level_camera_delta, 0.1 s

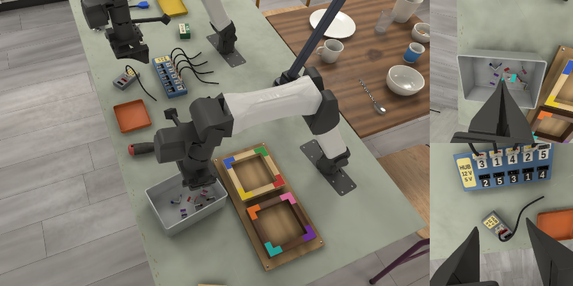R -188 744 835, 3 100 -2, 46 -4 -89, 75. L -31 722 403, -14 99 -3, 91 15 38, 1. Camera 1663, 5 83 55, 100 -7 0

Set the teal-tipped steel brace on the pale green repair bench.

R500500500 L508506530499521496499
